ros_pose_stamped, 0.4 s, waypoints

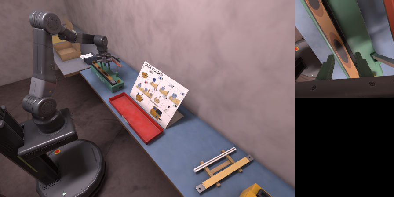R 527 274 152, 0 -1 -100, 97 -22 0, 42. Base. Camera 263 -784 787, 40 62 -68, 86 -52 4
pose: {position: {x: 0.5274, y: 0.2744, z: 0.1517}, orientation: {x: 0.782, y: 0.623, z: -0.003, w: 0.002}}
gripper: {position: 0.0421}
base: {forward: 0.0000, left: 0.0000, turn_left: 0.000}

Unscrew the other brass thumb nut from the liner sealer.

pose: {position: {x: 0.5108, y: 0.3355, z: 0.1543}, orientation: {x: 0.971, y: 0.239, z: 0.001, w: -0.002}}
base: {forward: 0.0001, left: 0.0000, turn_left: 0.000}
